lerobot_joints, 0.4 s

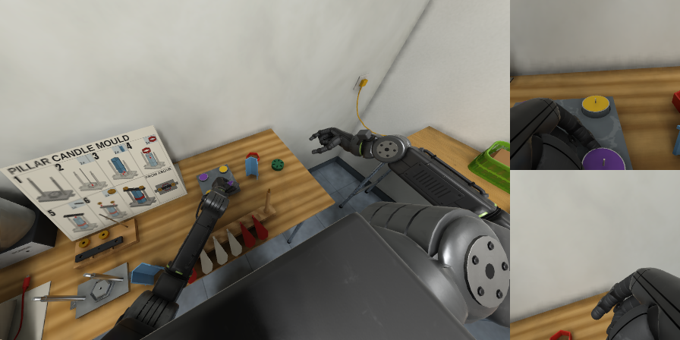R joints -56 49 52 127 90 -34 40, 381 -393 253, 41 71 -58, 86 -50 0, 30, tips 13 10 105, 13 68 105, 5 37 62, -8 34 55, -18 33 50. L joints 17 0 -50 85 -12 -51 86, 499 -118 35, 16 -59 -79, -96 -26 0, 21, tips 14 -16 105, 13 -62 105, 6 -38 54, -9 -36 49, -18 -35 44. Torso joints 793. Base. Head -27 54. Camera 117 -36 654, 53 -27 -81, -46 -89 0
{"right_j1.pos": -56.1, "right_j2.pos": 49.4, "right_j3.pos": 51.8, "right_j4.pos": 126.7, "right_j5.pos": 89.7, "right_j6.pos": -34.4, "right_j7.pos": 40.4, "right_grip.pos": 37, "right_thumb_x.pos": 12.5, "right_thumb_y.pos": 10.2, "right_thumb_z.pos": 104.8, "right_index_x.pos": 12.8, "right_index_y.pos": 68.3, "right_index_z.pos": 105.3, "right_middle_x.pos": 5.4, "right_middle_y.pos": 36.7, "right_middle_z.pos": 62.2, "right_ring_x.pos": -8.1, "right_ring_y.pos": 33.8, "right_ring_z.pos": 55.1, "right_little_x.pos": -17.7, "right_little_y.pos": 32.6, "right_little_z.pos": 50.1, "left_j1.pos": 17.4, "left_j2.pos": 0.3, "left_j3.pos": -49.8, "left_j4.pos": 85.0, "left_j5.pos": -12.4, "left_j6.pos": -51.2, "left_j7.pos": 86.3, "left_grip.pos": 26, "left_thumb_x.pos": 13.8, "left_thumb_y.pos": -16.3, "left_thumb_z.pos": 104.6, "left_index_x.pos": 13.2, "left_index_y.pos": -61.9, "left_index_z.pos": 105.3, "left_middle_x.pos": 5.6, "left_middle_y.pos": -37.7, "left_middle_z.pos": 54.4, "left_ring_x.pos": -8.7, "left_ring_y.pos": -35.9, "left_ring_z.pos": 48.7, "left_little_x.pos": -18.0, "left_little_y.pos": -34.6, "left_little_z.pos": 44.2, "t1.pos": 792.9, "forward.pos": 0.0, "left.pos": 0.0, "turn_left.pos": 0.0, "pan.pos": -27.5, "tilt.pos": 53.5}

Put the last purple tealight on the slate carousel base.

{"right_j1.pos": -56.1, "right_j2.pos": 49.4, "right_j3.pos": 51.8, "right_j4.pos": 126.7, "right_j5.pos": 89.8, "right_j6.pos": -34.4, "right_j7.pos": 40.4, "right_grip.pos": 37, "right_thumb_x.pos": 12.2, "right_thumb_y.pos": 10.7, "right_thumb_z.pos": 104.8, "right_index_x.pos": 12.8, "right_index_y.pos": 68.2, "right_index_z.pos": 105.3, "right_middle_x.pos": 5.4, "right_middle_y.pos": 36.7, "right_middle_z.pos": 62.3, "right_ring_x.pos": -8.1, "right_ring_y.pos": 33.8, "right_ring_z.pos": 55.1, "right_little_x.pos": -17.3, "right_little_y.pos": 32.5, "right_little_z.pos": 49.6, "left_j1.pos": 17.4, "left_j2.pos": 0.2, "left_j3.pos": -49.8, "left_j4.pos": 84.8, "left_j5.pos": -12.6, "left_j6.pos": -51.1, "left_j7.pos": 86.4, "left_grip.pos": 31, "left_thumb_x.pos": 13.8, "left_thumb_y.pos": -13.0, "left_thumb_z.pos": 104.8, "left_index_x.pos": 13.3, "left_index_y.pos": -64.0, "left_index_z.pos": 105.3, "left_middle_x.pos": 5.6, "left_middle_y.pos": -37.7, "left_middle_z.pos": 55.4, "left_ring_x.pos": -8.7, "left_ring_y.pos": -35.8, "left_ring_z.pos": 48.6, "left_little_x.pos": -18.3, "left_little_y.pos": -34.6, "left_little_z.pos": 44.4, "t1.pos": 792.8, "forward.pos": 0.0, "left.pos": 0.1, "turn_left.pos": 0.0, "pan.pos": -27.5, "tilt.pos": 53.5}
